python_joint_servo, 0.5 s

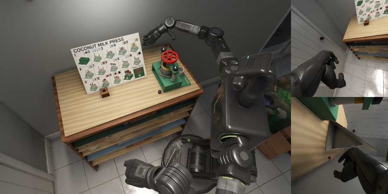R joints 83 77 -78 68 134 -51 -121, 570 -535 125, 75 -17 -64, 22 98 0, 17, tips 15 24 124, 15 69 125, 6 43 74, -10 41 66, -21 39 59. L joints 106 79 -57 112 95 -98 24, 373 368 303, -1 0 -100, -98 18 1, 21, tips 17 -22 107, 17 -72 108, 6 -43 74, -10 -40 66, -22 -39 60. Torso joints 279. Base. Camera 334 485 977, 12 -54 -83, -97 -23 1
right.servo_j([1.449, 1.345, -1.357, 1.188, 2.335, -0.888, -2.119])
right.gripper.move(0.017)
right.move_thumb(0.015, 0.024, 0.124)
right.move_index(0.015, 0.069, 0.125)
right.move_middle(0.006, 0.043, 0.074)
right.move_ring(-0.010, 0.041, 0.066)
right.move_little(-0.021, 0.039, 0.059)
left.servo_j([1.848, 1.379, -0.986, 1.958, 1.664, -1.713, 0.425])
left.gripper.move(0.021)
left.move_thumb(0.017, -0.022, 0.107)
left.move_index(0.017, -0.072, 0.108)
left.move_middle(0.006, -0.043, 0.074)
left.move_ring(-0.010, -0.040, 0.066)
left.move_little(-0.022, -0.039, 0.060)
torso.move(0.279)
base.move(0.000, 0.000, 0.000)

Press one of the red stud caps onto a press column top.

right.servo_j([0.990, 1.329, -0.670, 1.253, 2.096, -0.990, -1.997])
right.move_thumb(0.015, 0.023, 0.124)
right.move_ring(-0.010, 0.041, 0.065)
left.servo_j([1.586, 1.329, -0.570, 1.982, 1.636, -1.843, 0.446])
left.move_little(-0.021, -0.039, 0.060)
torso.move(0.227)
